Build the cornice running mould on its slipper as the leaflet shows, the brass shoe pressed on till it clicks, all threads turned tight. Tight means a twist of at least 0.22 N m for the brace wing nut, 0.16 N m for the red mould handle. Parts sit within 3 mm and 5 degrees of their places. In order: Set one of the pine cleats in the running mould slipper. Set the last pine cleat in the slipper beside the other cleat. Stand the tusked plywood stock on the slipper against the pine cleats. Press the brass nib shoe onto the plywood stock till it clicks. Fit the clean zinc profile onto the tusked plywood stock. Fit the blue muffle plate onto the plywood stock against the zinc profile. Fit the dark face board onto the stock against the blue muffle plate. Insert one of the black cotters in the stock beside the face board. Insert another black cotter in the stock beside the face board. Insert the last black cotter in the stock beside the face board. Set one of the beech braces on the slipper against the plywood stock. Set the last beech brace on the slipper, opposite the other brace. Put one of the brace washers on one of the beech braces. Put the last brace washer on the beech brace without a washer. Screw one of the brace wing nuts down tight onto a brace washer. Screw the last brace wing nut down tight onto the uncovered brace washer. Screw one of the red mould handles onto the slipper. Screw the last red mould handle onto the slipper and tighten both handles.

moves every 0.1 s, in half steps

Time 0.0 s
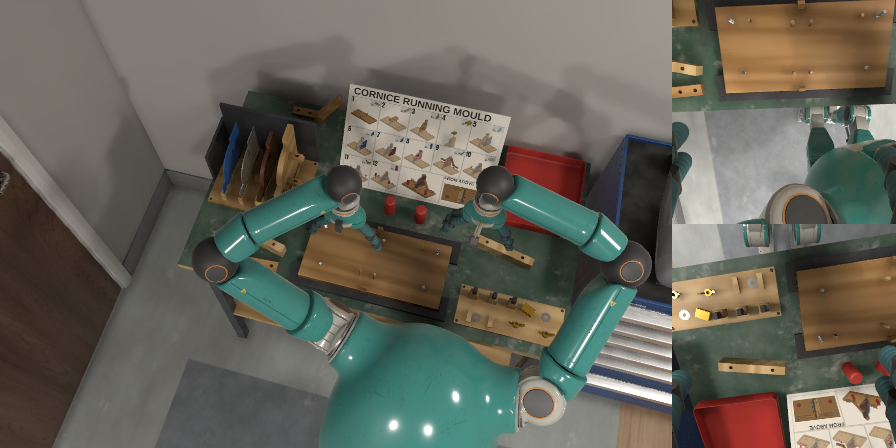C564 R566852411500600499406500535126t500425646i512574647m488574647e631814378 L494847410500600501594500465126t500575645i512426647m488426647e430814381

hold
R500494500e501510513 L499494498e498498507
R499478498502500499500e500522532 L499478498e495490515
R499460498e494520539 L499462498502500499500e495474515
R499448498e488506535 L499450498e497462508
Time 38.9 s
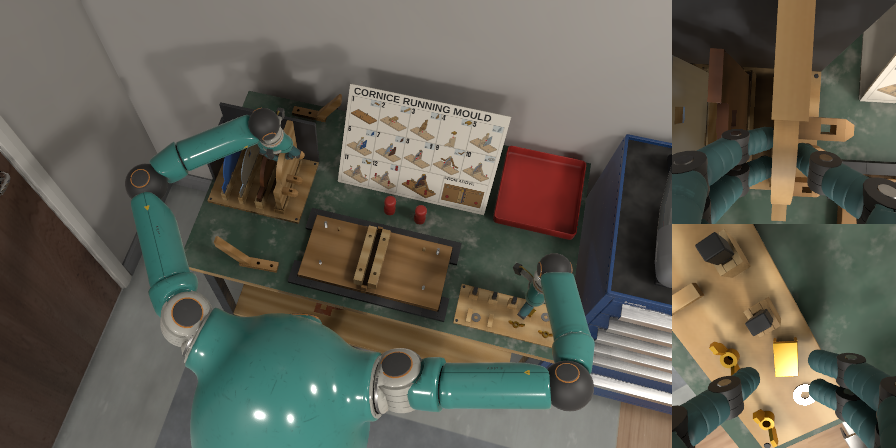C564 R608916393500600500567501574034t500474646i512525647m488525646e600832322 L452884486507597525597500474009t500513645i512487646m488487646e381837438

L499464498
L500476500
L500488500
hold
hold
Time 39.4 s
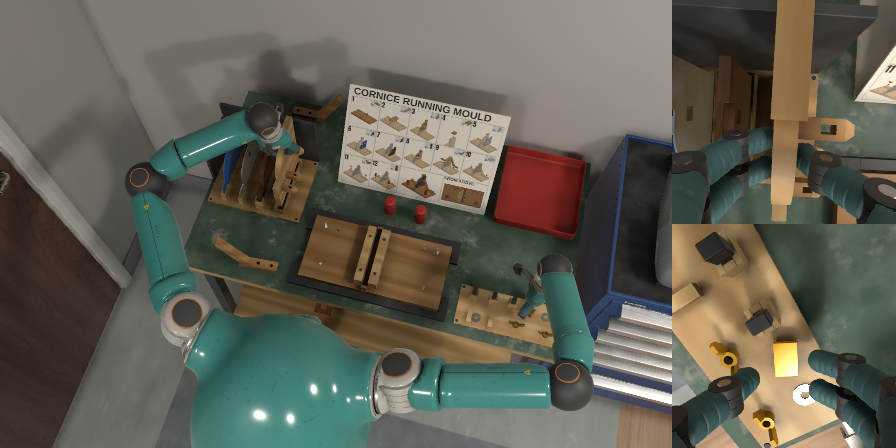C564 R608916393500600500567501574034t500474646i512525647m488525646e600832322 L452879486507597525597500474009t500513645i512487646m488487646e382835437

hold
hold
L500500500
hold
L500500500
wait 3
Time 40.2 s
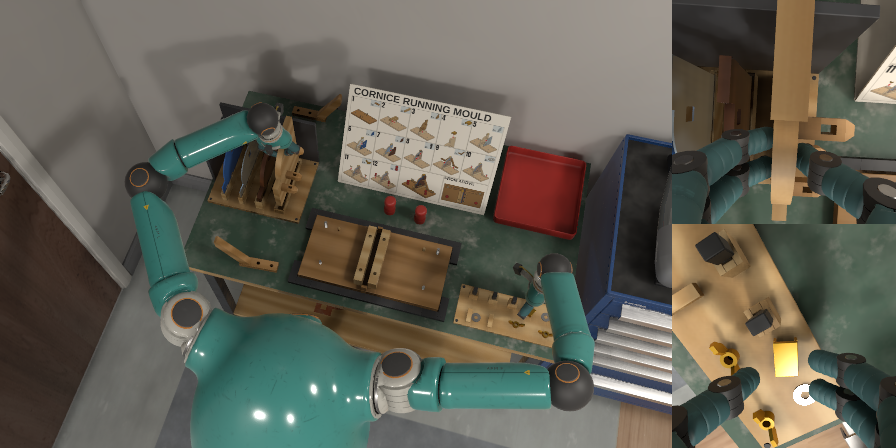C564 R608916393500600500567501574034t500474646i512525647m488525646e600832322 L452880486507597525597500474009t500513645i512487646m488487646e382835437

L513488484
L530480467499500496500
L548476447500500494500
L561478431498500494500
L569476422497500493500
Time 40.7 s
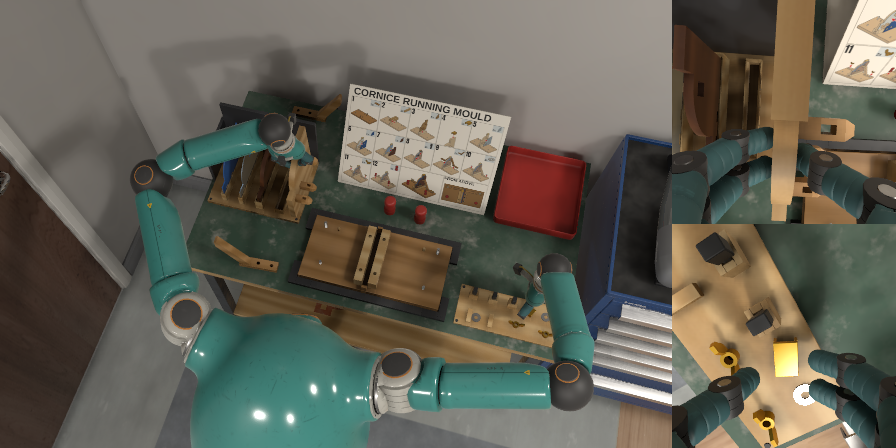C564 R608916393500600500567501574034t500474646i512525647m488525646e600832322 L463875474510596524597496474009t500513645i512487646m488487646e385833438

L569478424497500493500
L569484424497500493500e536482505
L569488422497500493500
R500500500 L569494422499500492500
L571498423499500492500
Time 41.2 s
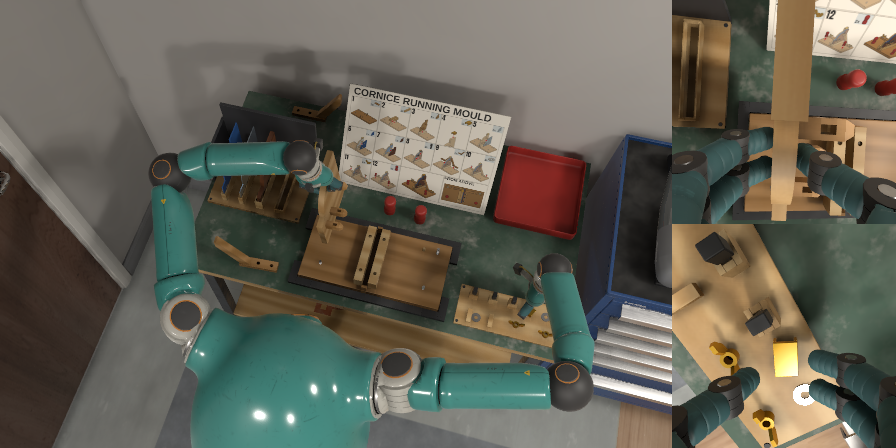C564 R608916393500600500567501574034t500474646i512525647m488525646e600832322 L482872452518596523596488474009t500513645i512487646m488487646e397829440

L569506424497500493500
L569508424497500493500
L566508427497500493500
L561510431497500493500
L546512448498500494500
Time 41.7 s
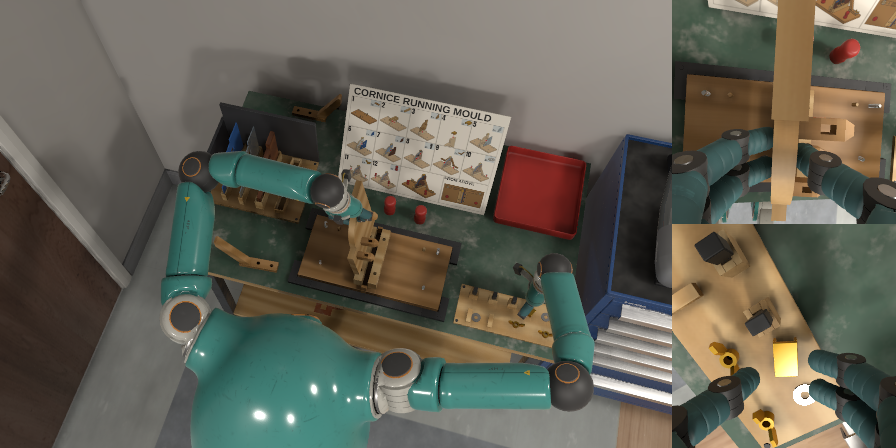C564 R608916393500600500567501574034t500474646i512525647m488525646e600832322 L500874433524595521595482475009t500513645i512487646m488487646e413829441

L528512468499502496500
L513508484
L503502497499500498500
hold
L500498500
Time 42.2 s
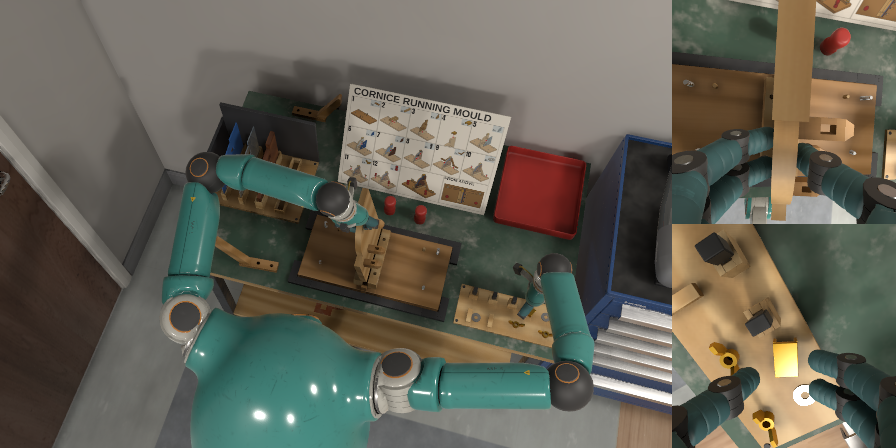C564 R608916393500600500567501574034t500474646i512525647m488525646e600832322 L503876430525595520595480475009t500513645i512487646m488487646e417830440

hold
L500504500501500497500
L500510500502500495500
L500512500
L501508502
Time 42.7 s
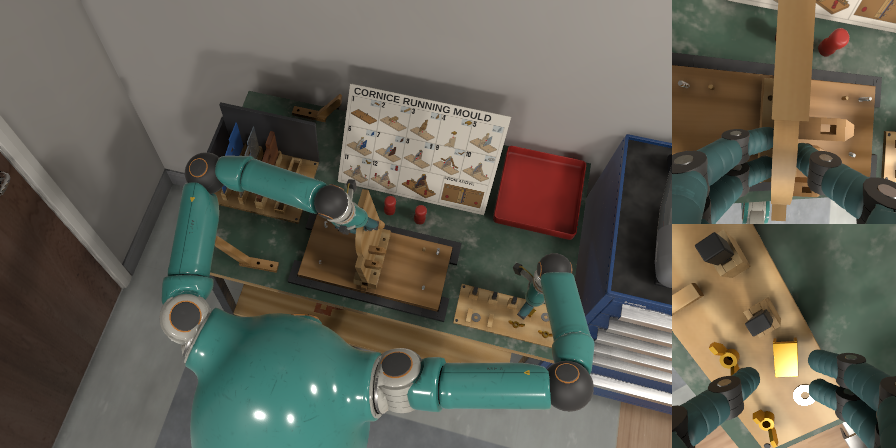C564 R608916393500600500567501574034t500474646i512525647m488525646e600832322 L503878430527594521594478474009t500513645i512487646m488487646e416831441

L496502501
hold
L506498498501500508500
L518498497502500516500
L528500496503500518500
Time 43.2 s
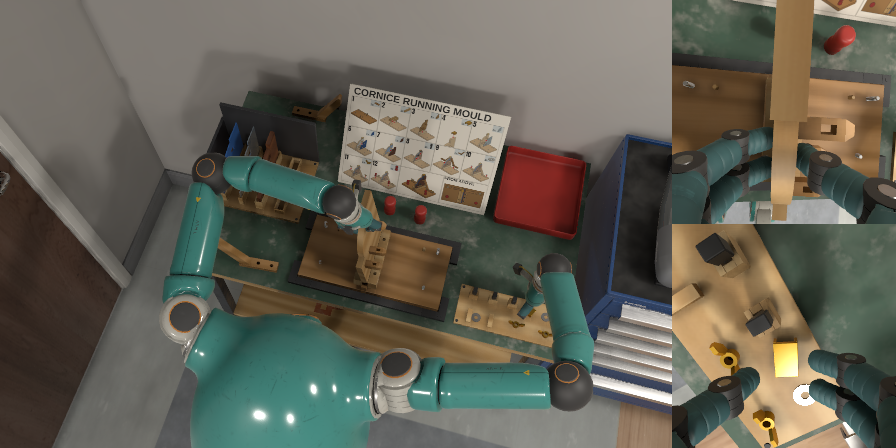C564 R608916393500600500567501574034t500474646i512525647m488525646e600832322 L505878430520595522596486474009t500513645i512487646m488487646e420830440

L528504496505500518500
L526508496503500518500
L525510499502500516500
L517514500
L508512499501500504500
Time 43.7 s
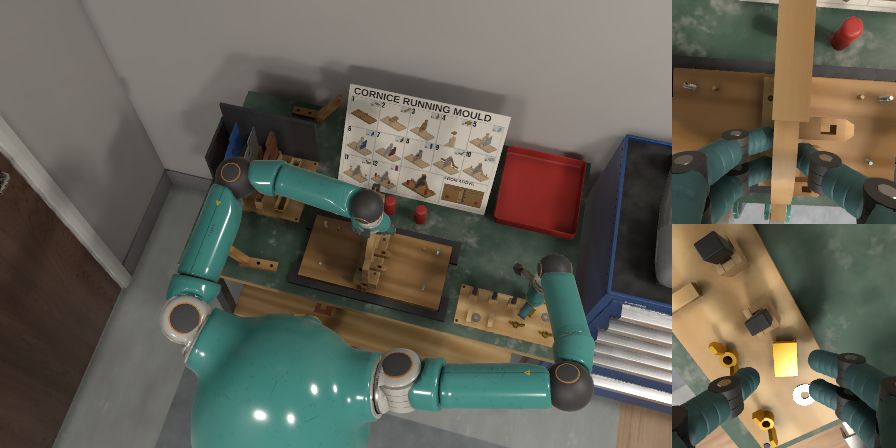C564 R608916393500600500567501574034t500474646i512525647m488525646e600832322 L511881429508597524597499474009t500513645i512487646m488487646e434829437

L503508503
L502504506
L501506502
L499510496504500499500
L497512493
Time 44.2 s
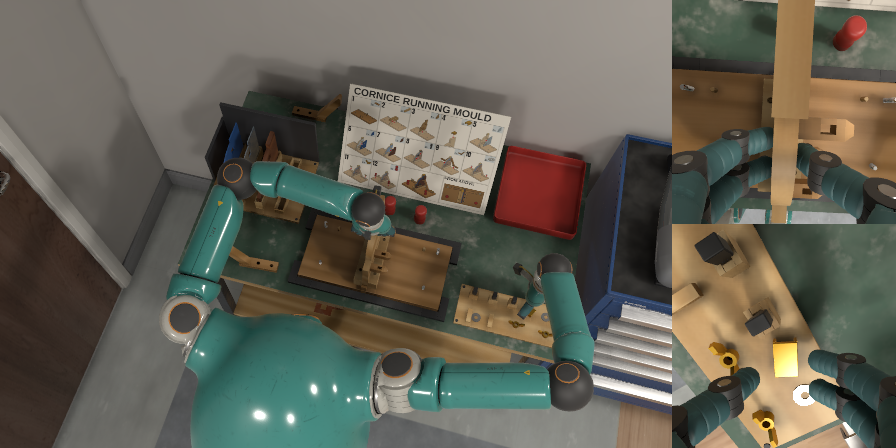C564 R608916393499600500567501574034t500474646i512525647m488525646e600832322 L511884429507596525597500474009t500513645i512487646m488487646e435830437

L500512494
L500510496502500499500
L499508498
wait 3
L500500500t500488495i500509496m500509496
Lt500501500i500501500m500501500
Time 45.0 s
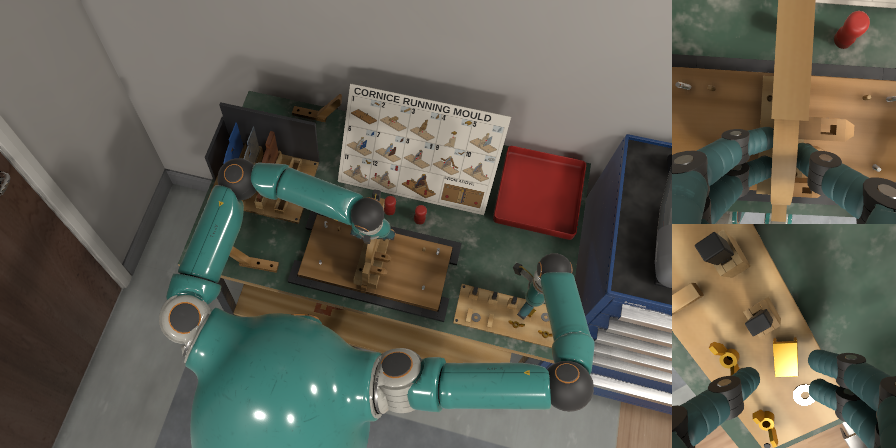C564 R608916393499600500567501574034t500474646i512525647m488525646e600832322 L511886429508596526597499474009t500514645i512487646m488487646e435831437

Lt500502500i500499500m500499500
Lt500503500i500497500m500497500
Lt500503500i500496500m500496500
Lt500504500i500495500m500495500
hold
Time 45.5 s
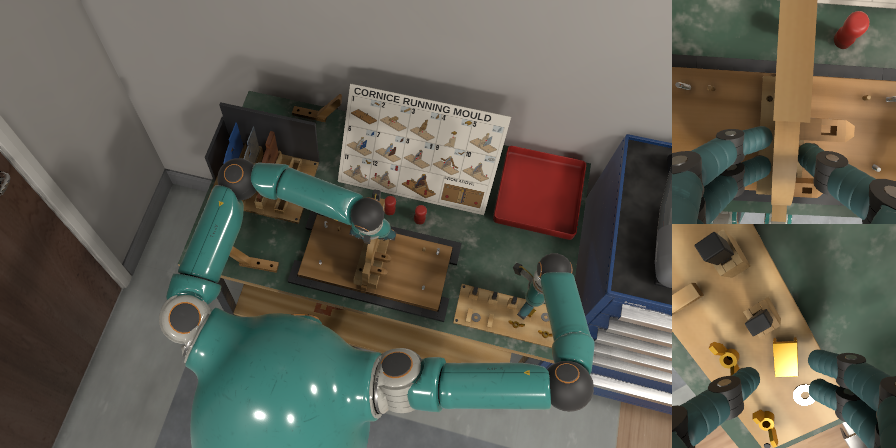C564 R608916393499600500567501574034t500474646i512525647m488525646e600832322 L511886429508596526597499474018t500518645i512483646m488483646e435831437

Li500497500
Lt500501500
Lm500499500
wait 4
R501514502
R501530502
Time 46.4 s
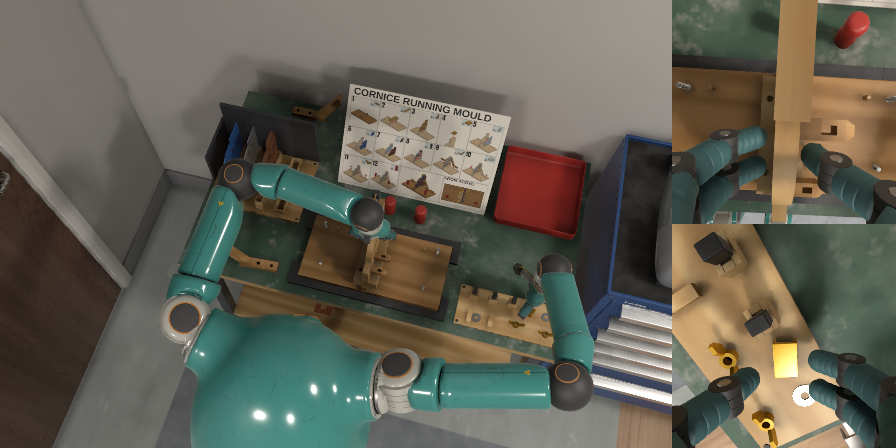C564 R608917393499600500567501574034t500474646i512525647m488525646e600832323 L511886429508596526597499474023t500521645i512480646m488480647e435831437

R501534502
R500530500
R500522500
R500516500
R500508500
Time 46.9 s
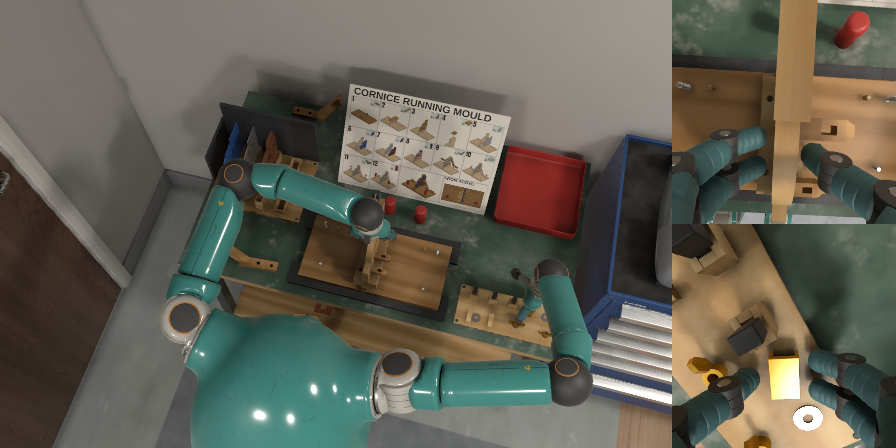C564 R608924393499600500567501574034t500474646i512525647m488525646e600834325 L511886429508596526597499474023t500521645i512480646m488480647e435831437

hold
hold
Rt500505500i500495500m500495500 L499486496
L497470493
R500502500501500502500t500505500 L488456496
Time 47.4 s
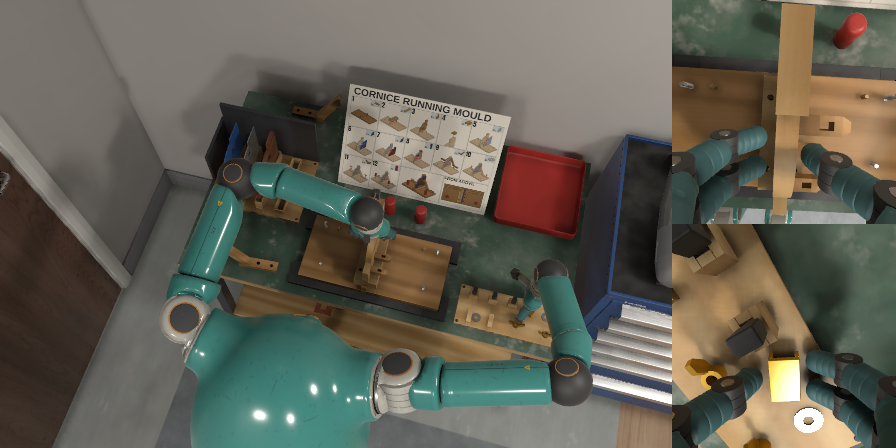C564 R608925393499600500567501574028t500477646i512522647m488522647e600834325 L510883428508596526597499474023t500521645i512480646m488480647e435829436

Rt500505500i500495500m500495500 L474452506502500499500e474470499
Rt500505500i500495500m500495500 L449468528504500499500e442478510
Rt500505500i500495500m500495500 L428490547506500498500
Rt500505500i500495500m500495500 L416504554506500500500
Rt500505498i500497499m500497499 L414504555506500500500
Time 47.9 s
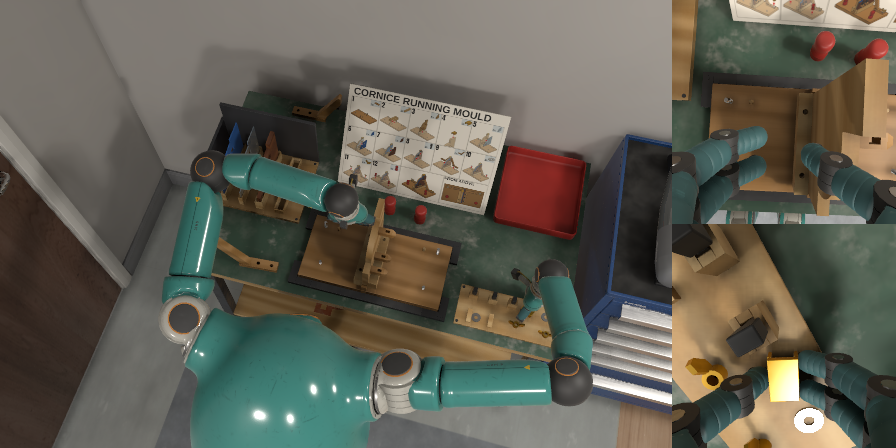C564 R608925393499600500567501574018t500482646i512517647m488517647e600834325 L496877436509595530597499474023t500521645i512480646m488480647e418826439

Rt500514494i500490496m500490496 L415504556504500500500
Rt500522489i500484493m500484493 L416504556504500500500
Rt500524488i500482492m500482492 L416504554506500498500
Ri500481492m500482492 L416504554506500498500
L415506556506500500500e407506480
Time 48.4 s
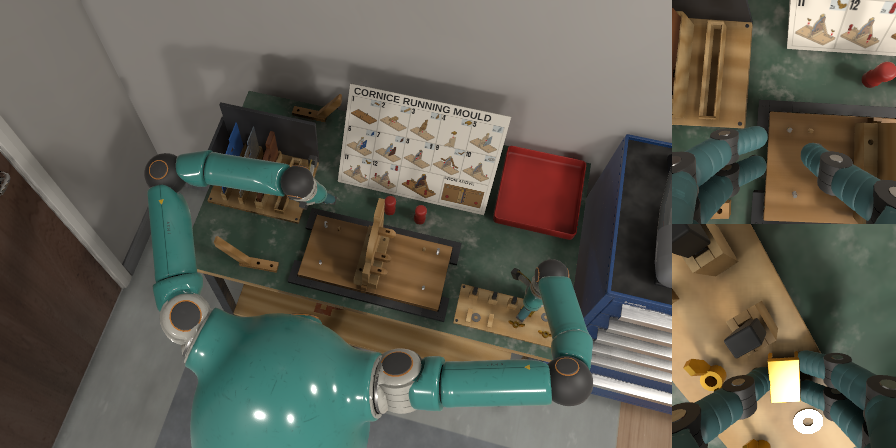C564 R608925393499600500567501574015t500484645i512516646m488516646e600834325 L472878452510593535597499474023t500521645i512480646m488480647e392829439

L418510553506500500500e413506475
R500500500 L418514553506500500500e414508471
L418516553506500500500
R500494500 L418516555506500498500
R500486500 L416518556506500498500
